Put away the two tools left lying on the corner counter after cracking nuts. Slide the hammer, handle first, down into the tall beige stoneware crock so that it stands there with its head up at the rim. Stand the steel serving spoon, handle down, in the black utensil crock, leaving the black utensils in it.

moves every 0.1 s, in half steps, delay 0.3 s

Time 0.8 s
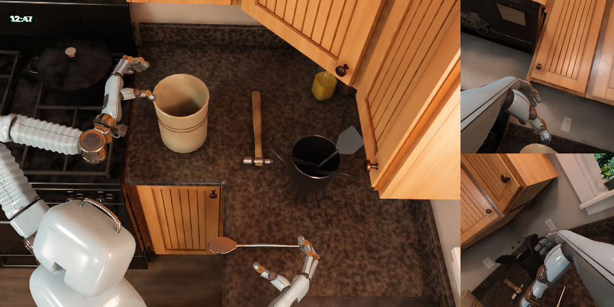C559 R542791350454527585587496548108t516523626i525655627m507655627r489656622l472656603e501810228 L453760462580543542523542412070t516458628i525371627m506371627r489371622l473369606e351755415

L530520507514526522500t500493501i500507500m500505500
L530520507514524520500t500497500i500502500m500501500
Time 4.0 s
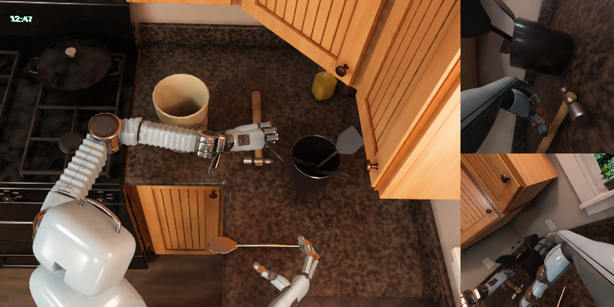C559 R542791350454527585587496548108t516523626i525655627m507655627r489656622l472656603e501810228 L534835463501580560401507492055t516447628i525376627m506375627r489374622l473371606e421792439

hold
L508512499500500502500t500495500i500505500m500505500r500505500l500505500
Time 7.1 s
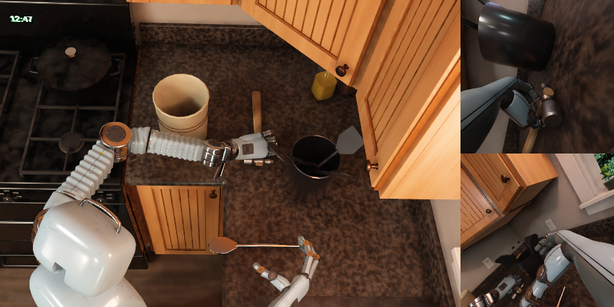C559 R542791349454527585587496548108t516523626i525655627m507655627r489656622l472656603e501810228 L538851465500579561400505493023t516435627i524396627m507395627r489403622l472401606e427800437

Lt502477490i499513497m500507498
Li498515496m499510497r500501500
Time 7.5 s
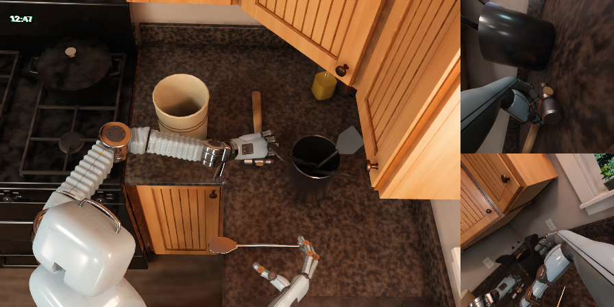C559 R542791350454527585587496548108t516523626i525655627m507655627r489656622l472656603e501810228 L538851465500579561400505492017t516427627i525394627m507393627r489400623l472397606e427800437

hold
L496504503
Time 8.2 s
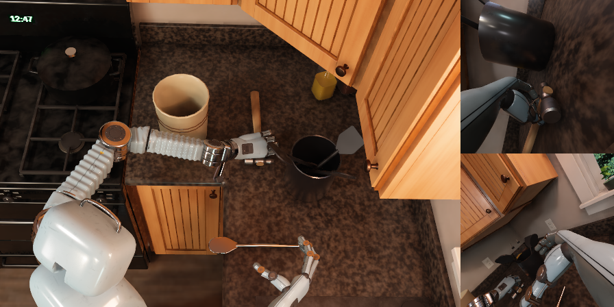C559 R542791350454527585587496548108t516523626i525655627m507655627r489656622l472656603e501810228 L538850465499579561400504492016t516427627i525394627m506394627r489401623l472397606e427799437

L488408488494480489500
L483398485493476483500
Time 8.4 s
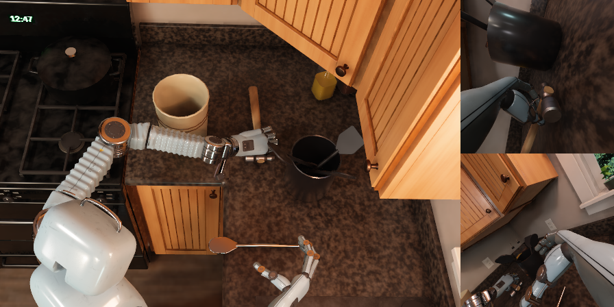C559 R542791350454527585587496548108t516523626i525655627m507655627r489656622l472656603e501810228 L537846466498579561401505490016t516427627i525394627m506393627r489401623l472397606e427795437

L479396484492472481500
L479396484492470481500
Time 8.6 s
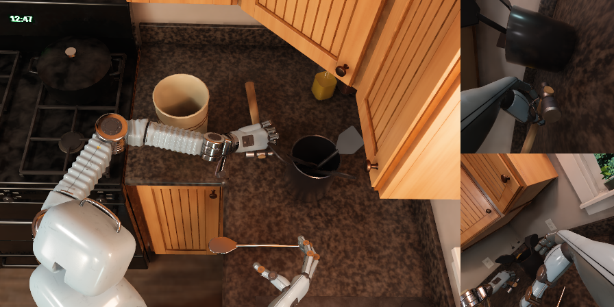C559 R542791350454527585587496548108t516523626i525655627m507655627r489656622l472656603e501810228 L536835465497580560402508484016t516427627i525394627m506393627r489401623l472397606e426790438

L479398487494470481500
L478396492494470481500
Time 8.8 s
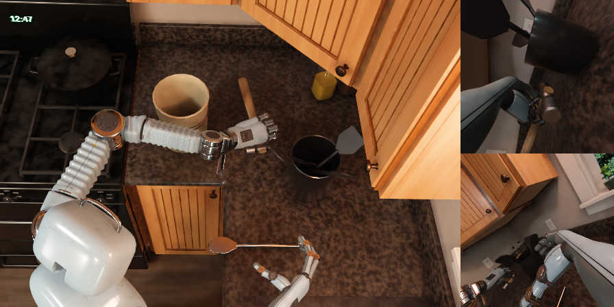C559 R542791350454527585587496548108t516523626i525655627m507655627r489656622l472656603e501810228 L534824463497582557405514474016t516427627i525394627m506393627r489401623l472397606e425786438

L479392494494470481500
L480390500496470480500
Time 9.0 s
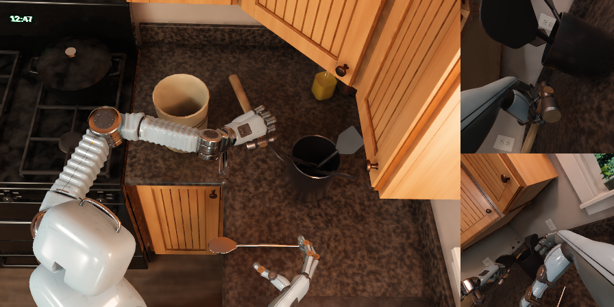C559 R542791350454527585587496548108t516523626i525655627m507655627r489656622l472656603e501810228 L532814461497584554409520463016t516427627i525394627m506393627r489401623l472397606e424782438

L480390504496472480500
L477390508492474479500
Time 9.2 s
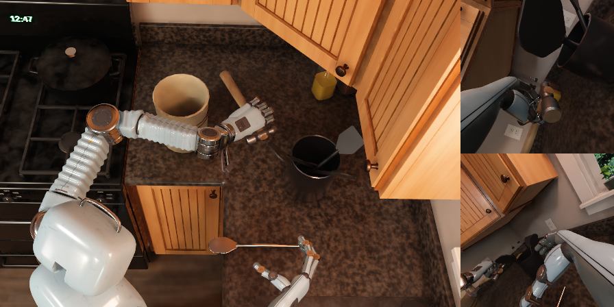C559 R542791350454527585587496548108t516523626i525655627m507655627r489656622l472656603e501810228 L530803460497585552416526453016t516427627i525394627m506393627r489401623l472397606e424778437

L473390509490476479500
L467398510486478480500
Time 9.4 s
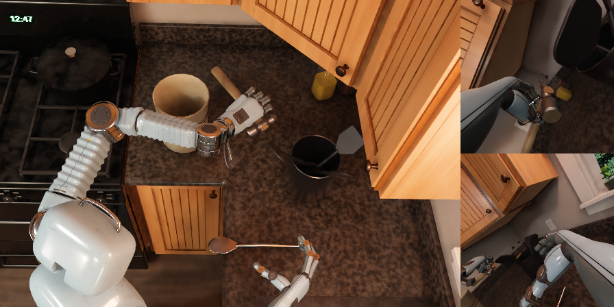C559 R542791350454527585587496548108t516523626i525655627m507655627r489656622l472656603e501810228 L528792461498586551424531443016t516427627i525394627m506393627r489401623l472397606e426774436

L465408506480480479500
L460422503476482478500
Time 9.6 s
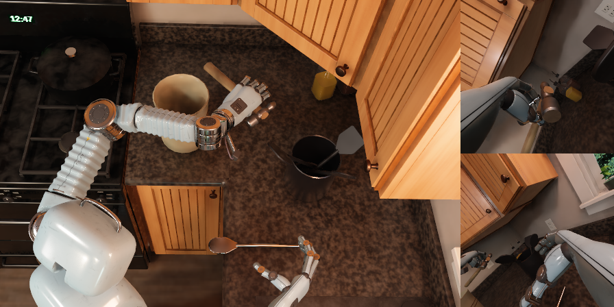C559 R542791350454527585587496548108t516523626i525655627m507655627r489656622l472656603e501810228 L525780462500588547432535435016t516427627i525394627m506393627r489401623l472397606e426769435

L458436502476486478500
L458452502476490480500
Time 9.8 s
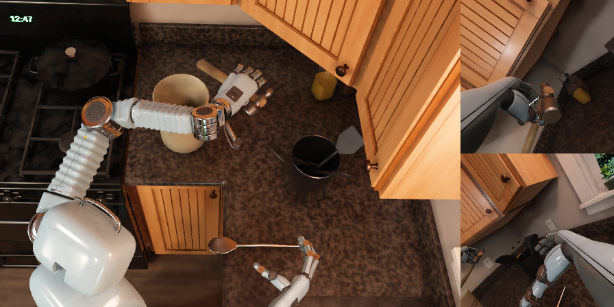C559 R542791350454527585587496548108t516523626i525655627m507655627r489656622l472656603e501810228 L523772462502590544438536430016t516427627i525394627m506393627r489401623l472397606e426764433

L460462501476492482500e477498506
L462472501477492484500
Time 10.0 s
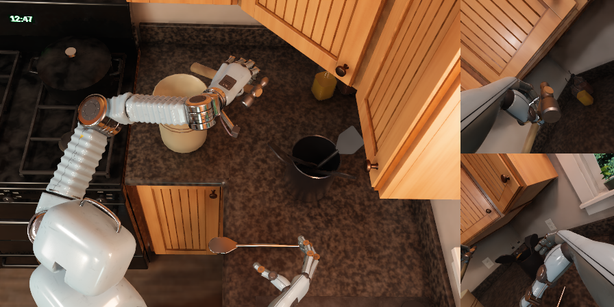C559 R542791350454527585587496548108t516523626i525655627m507655627r489656622l472656603e501810228 L518762462509594533448533421016t516427627i525394627m506393627r489401623l472397606e425761432

L466480502479494487500
L472486501484496489500
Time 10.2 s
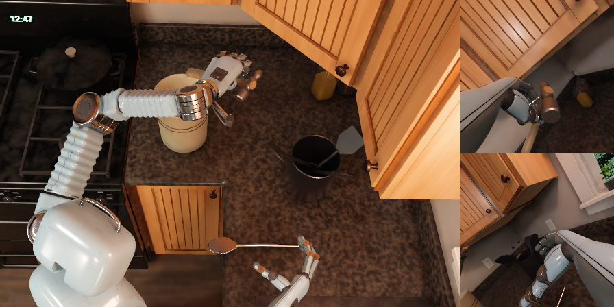C559 R542791350454527585587496548108t516523626i525655627m507655627r489656622l472656603e501810228 L513758462515596525453529417016t515427627i525394627m506393628r489401623l472397606e422759433

L474490503488498490500
L484494503493498495500
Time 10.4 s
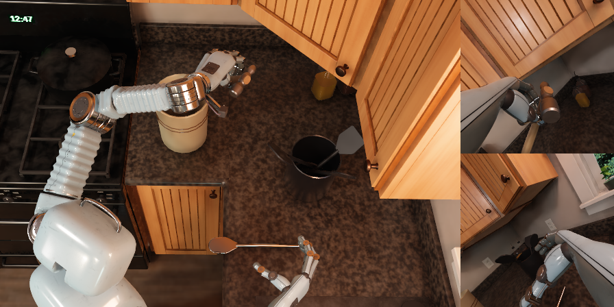C559 R542791350454527585587496548108t516523626i525655627m507655627r489656622l472656603e501810228 L510756462519596519456525414016t515427627i525394627m506393628r489401623l472397606e420759433

hold
Lt503481492
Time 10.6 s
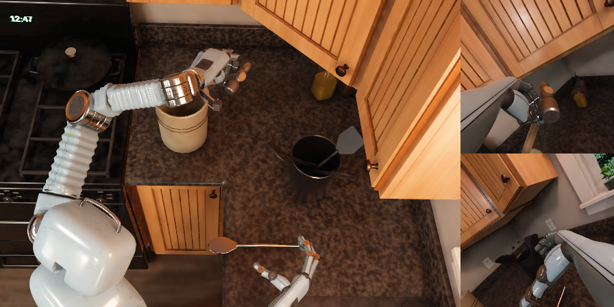C559 R542791350454527585587496548108t516523626i525655627m507655627r489656622l472656603e501810228 L508755462523596513459522412016t515427627i525394627m506393628r489401623l472397606e417759434

hold
L496496499498500500500
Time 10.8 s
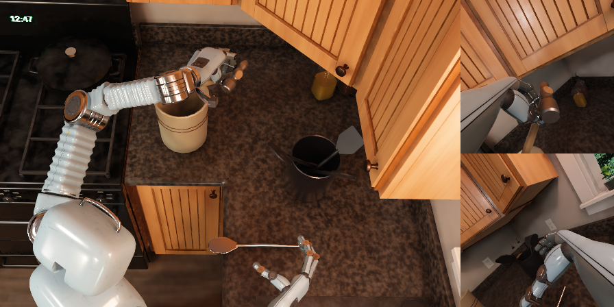C559 R542791350454527585587496548108t516523626i525655627m507655627r489656622l472656603e501810228 L506754462525596510460520411016t515427627i525394627m506393628r489401623l472397606e416759435

L487492498493500495500
L477492498488498490500
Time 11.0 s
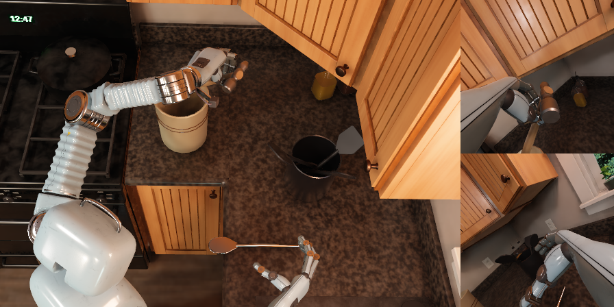C559 R542791350454527585587496548108t516523626i525655627m507655627r489656622l472656603e501810228 L506754462525596510460520411016t515427627i525394627m506393628r489401623l472397606e416759435

L463506507485498486500
L453522519483498485500
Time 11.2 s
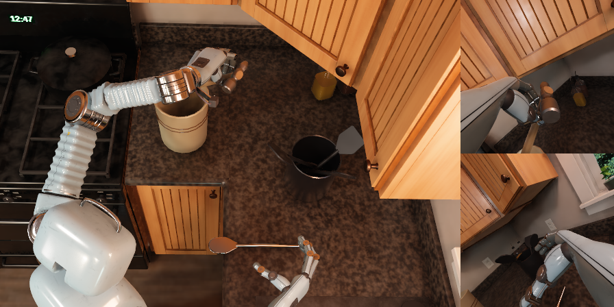C559 R542791350454527585587496548108t516523626i525655627m507655627r489656622l472656603e501810228 L506754462525596509460519410016t515427627i525394627m506393628r489401623l472397606e416759435

L449540530483500483500
L447552532485500482500
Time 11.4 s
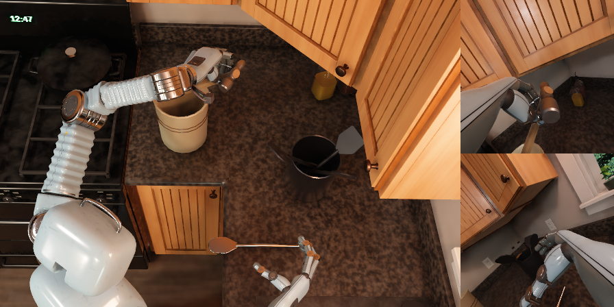C559 R542791349454527585587496548108t516523626i525655627m507655627r489656622l472656603e501810228 L503754462530595504461516409016t515427627i525394627m506393628r489401623l472397606e414760435

L452562525485500484500
L461566519487500486500
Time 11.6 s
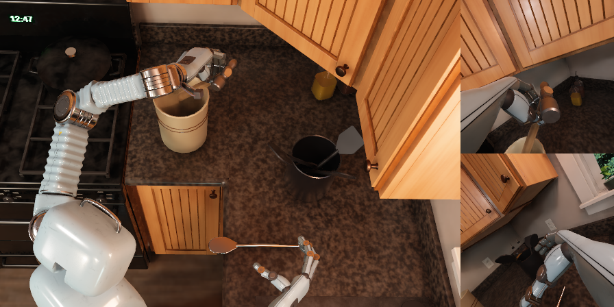C559 R542791350454527585587496548108t516523626i525655627m507655627r489656622l472656603e501810228 L498757464536593498463513408016t515427627i525394627m506393628r489401623l472397606e408763437

L470570516492498491500
L478570512495498495500
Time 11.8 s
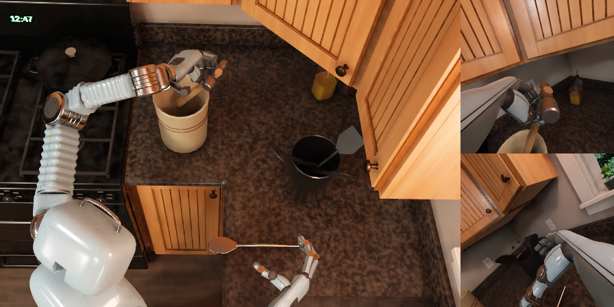C559 R542791350454527585587496549108t516523626i525655627m507655627r489656622l472656603e501810228 L493764468542591494464510407016t515427627i525394627m506393628r489401623l472397606e398768440

L483562509
L487554506
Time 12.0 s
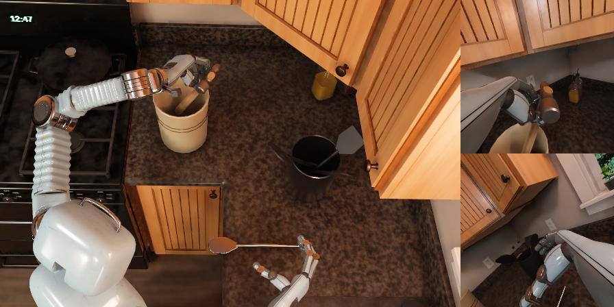C559 R542791350454527585587496549108t516523626i525655627m507655627r489656622l472656603e501810228 L490770469546588490464509407016t515427627i525394627m506393628r489401623l472397606e390773441

L489546506
L489538506498500500500
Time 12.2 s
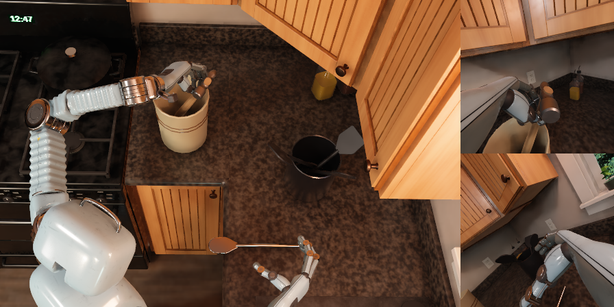C559 R542791350454527585587496548108t516523626i525655627m507655627r489656622l472656603e501810228 L487780471548587489465508407016t515427627i525394627m506393628r489401623l472397606e384777441

L489528506
L491522504
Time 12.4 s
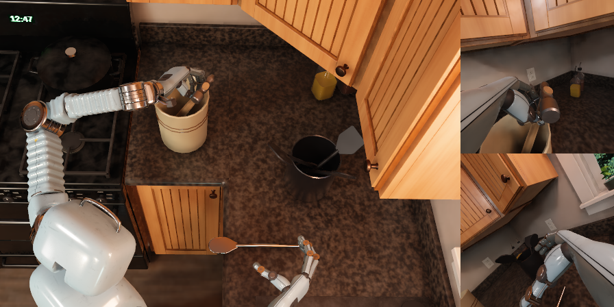C559 R542791350454527585587496548108t516523626i525655627m507655627r489656622l472656603e501810228 L486786471548587489465508407016t515427627i525394627m506393628r489401623l472397606e381779440

L492518503
L492514503500500500500t504482493m500512496
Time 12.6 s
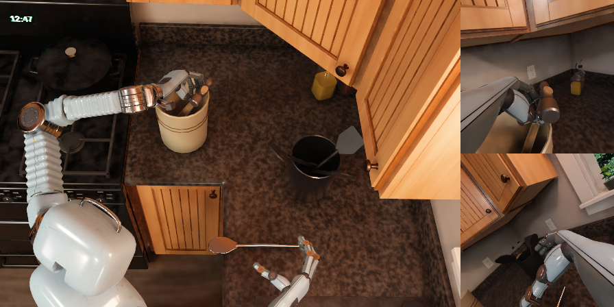C559 R542791350454527585587496548108t516523626i525655627m507655627r489656622l472656603e501810228 L485789472548587489465507407016t515427626i525394627m506393628r489401623l472397606e378781440

L496508501
hold
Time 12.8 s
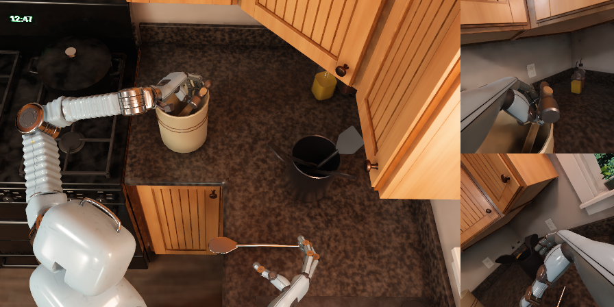C559 R542791350454527585587496548108t516523626i525655627m507655627r489656622l472656603e501810228 L484793473548587488465507407016t515427627i525394627m506393628r489401623l472397606e377781440

hold
hold
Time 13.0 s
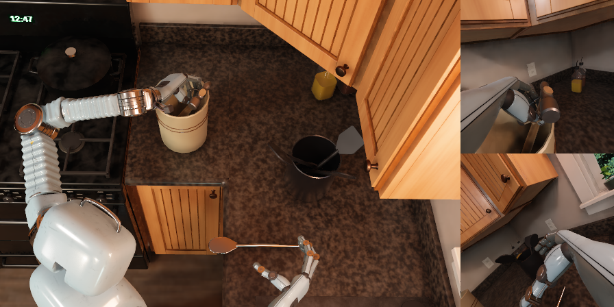C559 R542791350454527585587496548108t516523626i525655627m507655627r489656622l472656603e501810228 L484794473548587489465507407016t516427627i525394627m507393628r489401623l472397606e376782440

hold
hold
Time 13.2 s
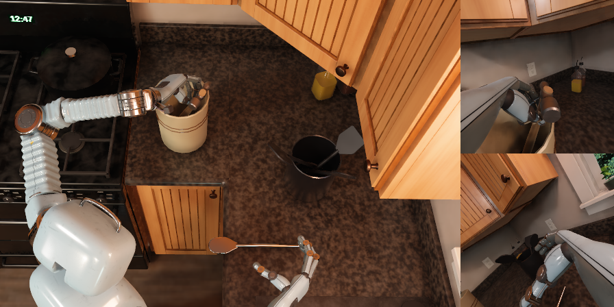C559 R542791350454527585587496548108t516523626i525655627m507655627r489656622l472656603e501810228 L484795473548587489465507407016t516427627i525394627m507394628r489401623l472397606e375782439

L498494498
hold
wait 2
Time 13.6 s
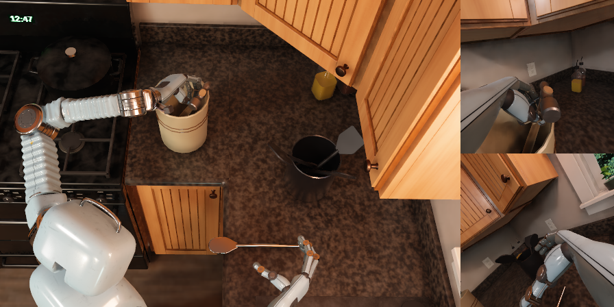C559 R542791350454527585587496548108t516523626i525655627m507655627r489656622l472656603e501810228 L484795473548587489465507407016t516427627i525394627m507394628r489401623l472397606e376782440

L500498500t501490497i499508498m499506498
Lt500501500i500501500m500501500
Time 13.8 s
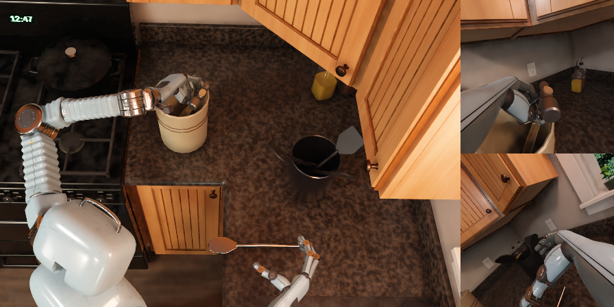C559 R542791350454527585587496548108t516523626i525655627m507655627r489656622l472656603e501810228 L484794473548587489465507407016t516427627i525394627m507394628r489401623l472397606e375782439

L498498498t500502500i500498500m500498500r500498500l500498500
Lt500503500i500495500m501495500r500495500l500495500
L498500500500500500500t500506501i500489500m500489500r500484500l500487500
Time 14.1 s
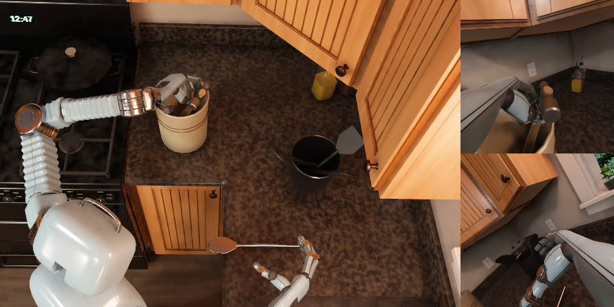C559 R542791350454527585587496548108t516523626i525655627m507655627r489656622l472656603e501810228 L484794473548587489465507407017t516428627i525394627m507394628r489401623l472397606e376782439

Lt500510501i500488500m500488500r500485501l501487500
L500502500t500509501r500487500l500488499
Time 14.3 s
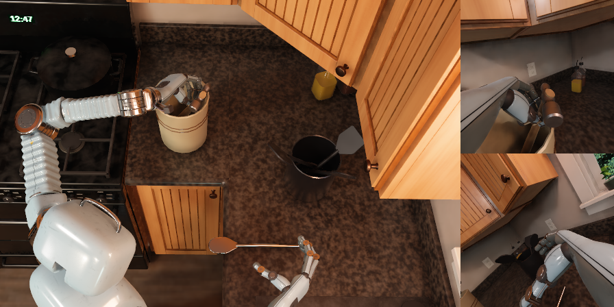C559 R542791350454527585587496548108t516523626i525655627m507655627r489656622l472656603e501810228 L484794473548587489465507407019t516430627i525394627m507394628r489400623l472397606e375782439

Lt500508501r500493499l500491500
Lt501501499r500496499
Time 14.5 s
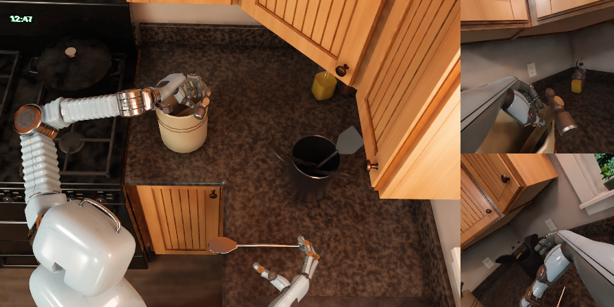C559 R542791349454527585587496548108t516523626i525655627m507655627r489656622l472656603e501810228 L484794473548587489465508407027t516432627i525388627m507388628r489394623l472391606e375782439

Lt501500498
hold
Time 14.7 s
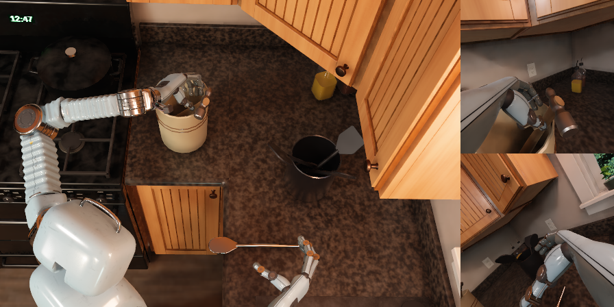C559 R542791350454527585587496548108t516523626i525655627m507655627r489656622l472656603e501810228 L484794473548587489465507407042t516439629i525381627m507381628r489384623l473382606e375782439

Lt500500499m499500500
hold
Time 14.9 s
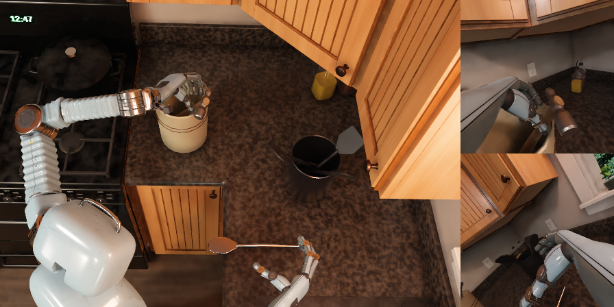C559 R542791350454527585587496548108t516523626i525655627m507655627r489656622l472656603e501810228 L484794473548587489465507407046t516443629i525380627m507380628r489380622l472377606e375782439

hold
hold
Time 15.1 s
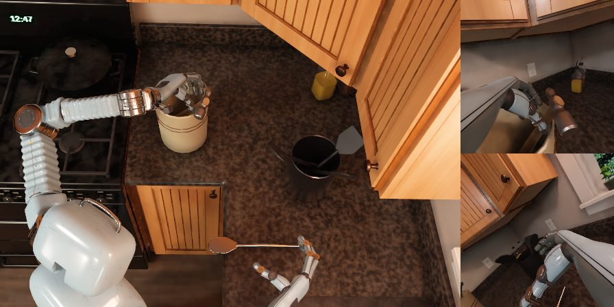C559 R542791350454527585587496548108t516523626i525655627m507655627r489656622l472656603e501810228 L484794473548587489465507407045t516442627i525380627m507380628r489380622l472377606e375782439

R498504498501500496500t500508501i500488500m500488500r500488500l501494503 L486488499
R496508499500500490500t500510502l500491503 L473478497500500502500
R495510497502500487500t500511500i500488500m500488500r500488500l500488502 L460468493499498504500
R495514497501500486500t500512500i500488500m500488500r500488500l500488500 L455462488497496505500
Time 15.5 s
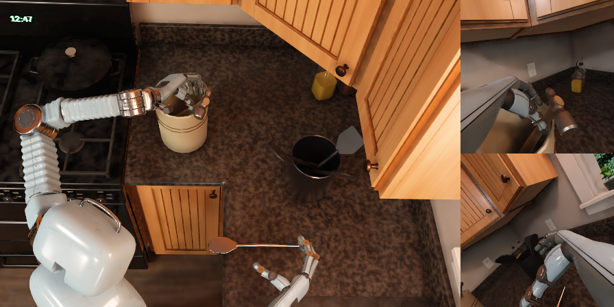C559 R542791350454527585587496548108t516523626i525655627m507655627r489656622l472656603e501810228 L484794473548587489465507407045t516442627i525380627m506380628r489380622l472377606e375782439

R495520497501502482500t500510500i500488500m500488500r500488500l500489499 L448456481497496507500
R491524496502502477500t500508499i500488500m500488500r500488500l500489499 L442454474496496509500
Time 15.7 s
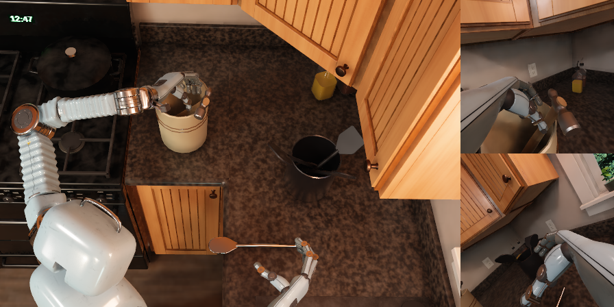C559 R542792350455528585587494548104t516527627i525648628m506648627r489648623l473651606e501811228 L482793473548587489465507407045t516442627i525380627m506380628r489380622l472376606e373780438

R488530492503500471500t500506499i500495500m500495500r500495500l500496500 L446454469496496509500
R486534488502500467500t500507500i500495500m500495500r500495500l500495500 L451458468498496509500
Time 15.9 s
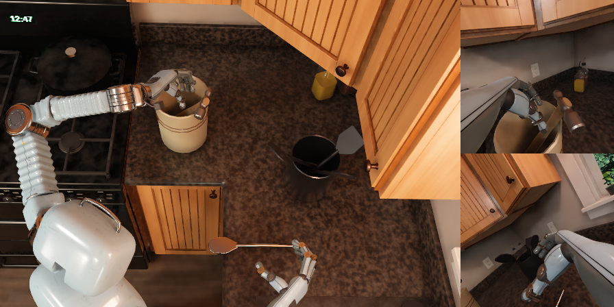C559 R541794349457530585587488548087t516535629i525639627m506639627r489639622l473641607e499813228 L476788471546588489466506406045t516442627i525380627m506380628r489380622l472376606e370778437

R483538487502500465500t500504500i500499500m500499500l500497500 L458464469497498507500
R479540484502500465500t500503500i500495500m500497500 L462468472
